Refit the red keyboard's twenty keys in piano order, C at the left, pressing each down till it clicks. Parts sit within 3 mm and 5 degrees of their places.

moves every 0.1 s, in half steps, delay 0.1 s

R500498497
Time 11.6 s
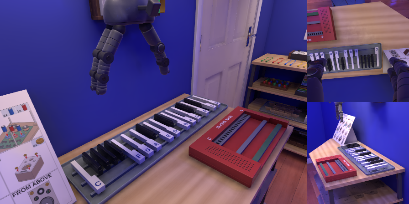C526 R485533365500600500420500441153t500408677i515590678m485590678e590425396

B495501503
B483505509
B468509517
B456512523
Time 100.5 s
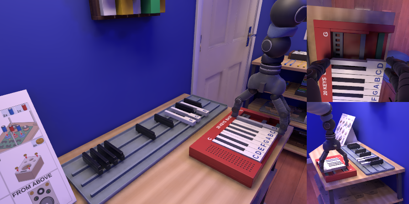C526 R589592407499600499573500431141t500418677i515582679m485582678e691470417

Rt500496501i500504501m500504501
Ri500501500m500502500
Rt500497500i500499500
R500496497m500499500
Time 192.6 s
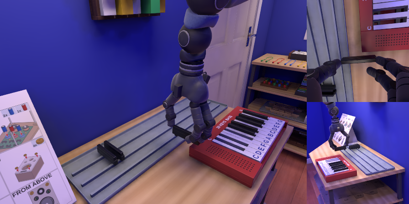C526 R521580377496600504562506422075t500446676i515553678m485533677e622462409

R596496530i500481498e595502526
R599496530e597504523
R598498529t500511500i500482499m500501500e599508522
R596496530i500483499m500502500e600510518
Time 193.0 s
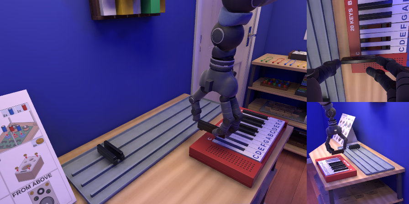C526 R542580384496600504562506422074t500446676i515553678m485532677e643461414

R594500531e597516515
R579508523t500512499i500480498m500501500e581518511
R558514517t500513499i500479498m500499500e560518508
R530514508t500515498i500478497m500497499
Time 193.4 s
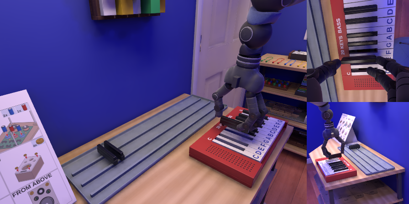C526 R562581391496600504562506422075t500446677i515553678m485534677e664464417

R511512502
R503506497t500514499m500499500
Rt500513499i500481498
R500498497t500511499i500482498m500502500
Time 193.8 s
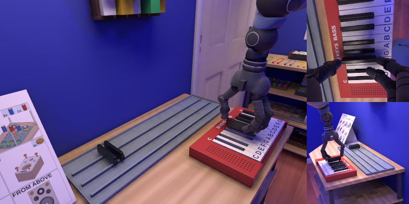C526 R566584392496600504562505422073t500447677i515553678m485531676e668466418

Rm500502500
Rt500510499i500483498
Ri500480498
Rt500512499i500479498m500499500
Rt500514499
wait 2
R497498494501500501500
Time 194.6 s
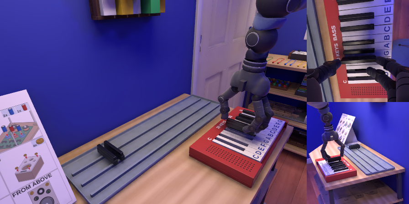C526 R566584392496600504562505422074t500446676i515553678m485532676e668466418

R495500490503500503500t500513499i500480498
R494502489504502504500
R495502488504502504500i500481498
R495502490t500512499m500501500
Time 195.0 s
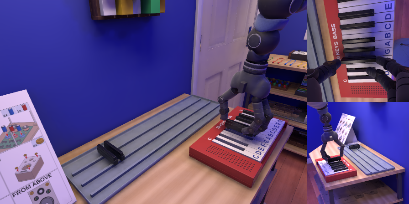C526 R565585391494600506561508421074t500446676i515553678m485532676e667466418

R498504493501500501500i500480498
R498506496
R500508497
R500508497
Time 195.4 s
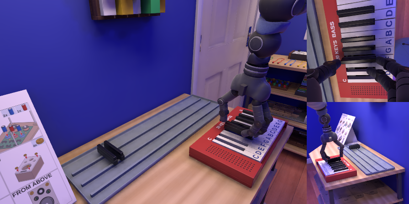C526 R564586390493600507561509421075t500446676i515553678m485533676e666467418

R503506497t500514499i500479498m500499500
R501504496
R500506497499500499500
R499506499496500496500
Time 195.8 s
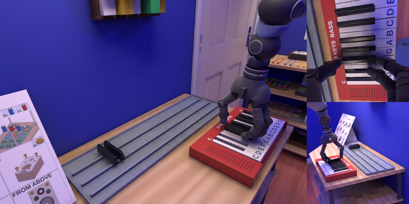C526 R565588390494600507561509421074t500446676i515553678m485533676e666468419

R497506500496500496500t500513499i500480498
R499506499497500497500
Ri500481498
R500496497
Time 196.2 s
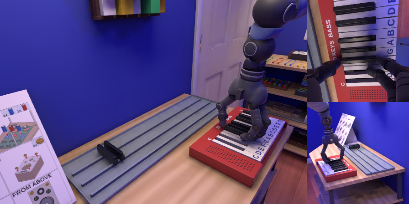C526 R564590390496600504561505421074t500446676i515553678m485532676e665469419

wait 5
Rt500509500i500486499m500501500
Rt500503500i500495500m500501500
Rt500499500i500501500
Rt500498500i500502500m500502500
Rt500497500i500503500m500503500
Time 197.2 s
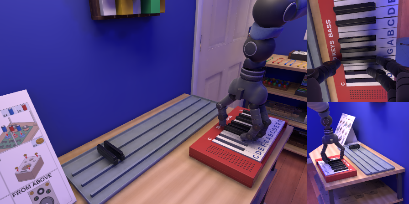C526 R564590390496600504561506421076t500445677i515554678m485533676e665469419

Rt500496500i500504500m500505500
Rt500490500i500511500m500521501
Rt500493500i500507500m500524501
Rt500498500i500503500m500520501
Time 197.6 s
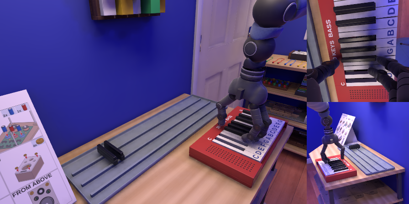C526 R564590390496600504561506421088t500440677i515559678m485540677e665469419

hold
R500496497m500504500
R500480497
R497464500499500499500i500499500
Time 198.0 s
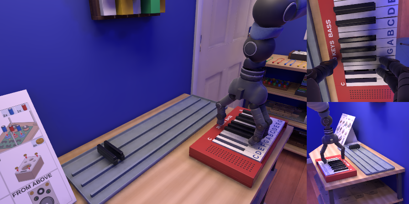C526 R564590390496600504561506421102t500437677i515563678m485560678e665469419

R482468516497500494500i500498500m500501500
R464484534494498492500
R451496545495498493500e456500498
R454504542497500497500e463502499
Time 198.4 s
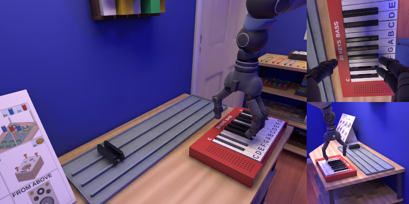C526 R561584394499600501562501422101t500438677i515561678m485561678e661467418

R470512527
R486518512
R496518502503500503500
R499512499
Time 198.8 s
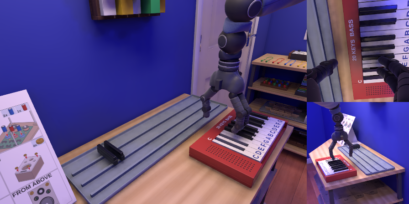C526 R554587401501600499562499422101t500438677i515561678m485561678e655468418

R500512497504500504500
R500512497
R500512497504500504500
R500512497
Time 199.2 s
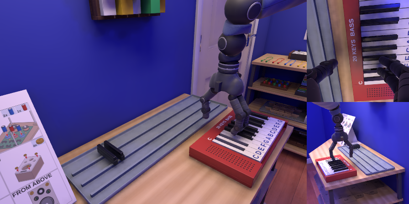C526 R554588401501600500562499422102t500438677i515562677m485561678e655468419

hold
Ri500498502
R501508496t500496500i500501502m500504500
R500494497504500504500t500494500i500504502m500506500
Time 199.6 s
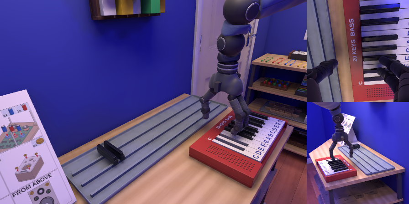C526 R554588401501600500562499422102t500438677i515562677m485561678e654468418

R496478496502500504500t500495500i500505502
R478476486i500505501
R455480475i500501500
R427490464i500500499e424492485
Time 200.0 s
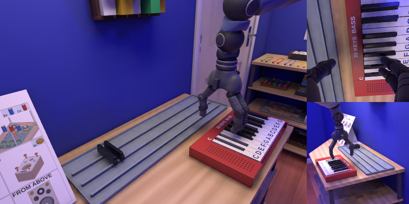C526 R551585399500600500563500422112t500432677i515567679m485566678e654467418

R410492456i500499499
R403494453501500501500
R403496453503502503500
R404498454e404502472
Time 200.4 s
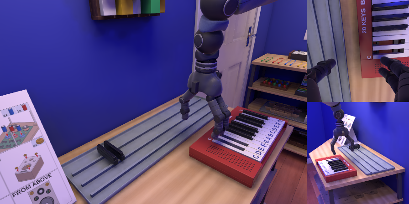C526 R531584391500600500562500422112t500432677i515566678m485566678e635466414

R404496454e405502468
R401496454e405506465
R403498453503500503500e407510462
R404498454e410510459
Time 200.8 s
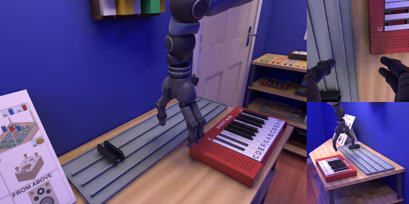C526 R511584382500600501562501421112t500432677i515566678m485566678e615466407

R404498454e411510455
R401496454
R401498454503500503500
R404498454
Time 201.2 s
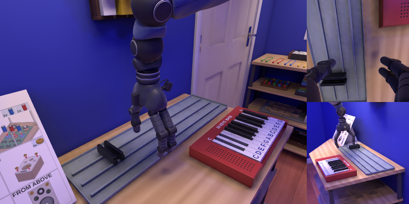C526 R490584373499600502562502421112t500432677i515566678m485566678e595467397

R406500458502500504500
R403508477
R405516498503500503500e420528439
R422524518e438528449
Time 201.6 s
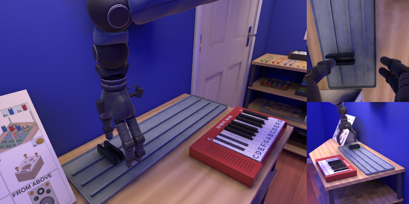C526 R469586367498600503562504421112t500432677i515566678m485566678e577471385

R442524531
R465518533
R480510522
R493504510
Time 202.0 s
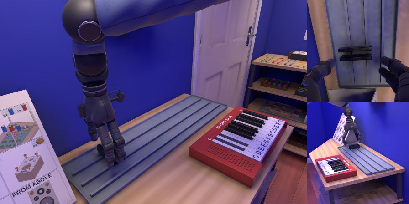C526 R458591372498600503562504421112t500432677i515566678m485566678e566476376

hold
hold
R500498497
hold
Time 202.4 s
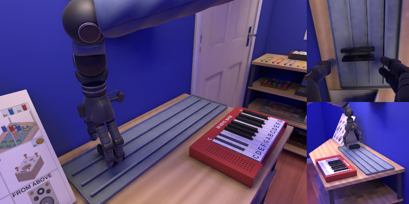C526 R457591373497600504562505421112t500432677i515566678m485566678e566476376

R501500499
R501500499
hold
hold
R500508497t500504500i500496500m500496500
